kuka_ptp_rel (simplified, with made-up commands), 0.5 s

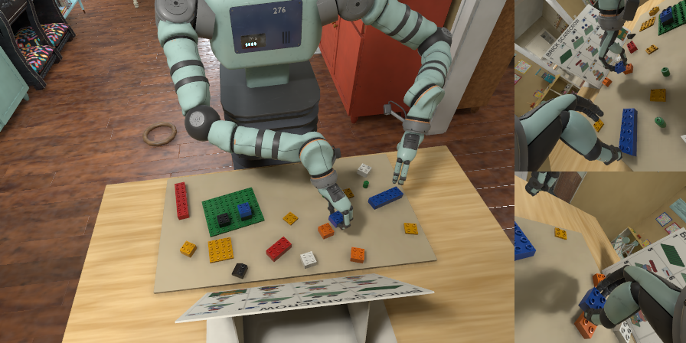R joints 60 5 -66 70 45 -73 72, 493 126 849, 1 0 -100, 89 46 1, 26, tips 13 19 104, 17 57 105, 3 57 105. L joints 3 61 -13 121 70 -68 29, 398 309 895, 0 0 -100, -90 43 0, 56, tips 12 -4 105, 17 -73 106, 3 -73 105. Torso joints 301. Base. Camera 965 -72 1594, -67 0 -75, 9 99 -8

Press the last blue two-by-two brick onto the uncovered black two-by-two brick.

R: PTP_REL {A1 -10.87, A2 17.70, A3 4.89, A4 24.59, A5 0.57, A6 -9.85, A7 4.67}
R: GRIP(10.9)
R: SET_thumb({thumb_x -0.2, thumb_y -0.6, thumb_z 2.3})
R: SET_index({index_x -0.3, index_y 0.5, index_z 1.4})
R: SET_middle({middle_x 0.3, middle_y -0.8, middle_z 0.9})
L: PTP_REL {A1 -0.09, A2 0.00, A3 0.06, A4 -0.25, A5 0.13, A6 0.25, A7 -0.36}
